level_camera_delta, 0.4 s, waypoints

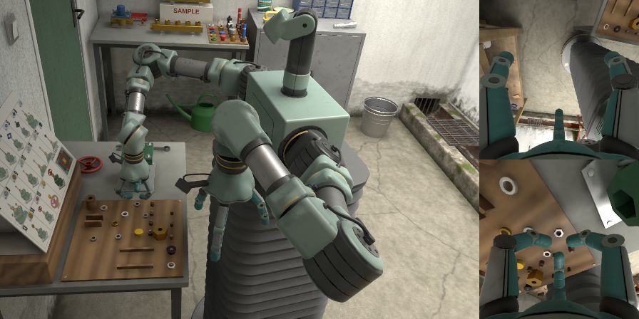R -258 925 1071, 0 100 0, 85 0 53, 26, tips 0 -21 132, 18 10 132, -18 11 132. L 25 602 626, 0 100 0, -73 0 68, 142, tips 0 82 147, 71 -41 147, -71 -41 147. Base. Camera 967, 5 57 82, 100 -9 0

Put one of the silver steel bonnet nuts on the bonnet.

R499543499500500501499t500500500i499500500m500500500 L500500500 B500500500
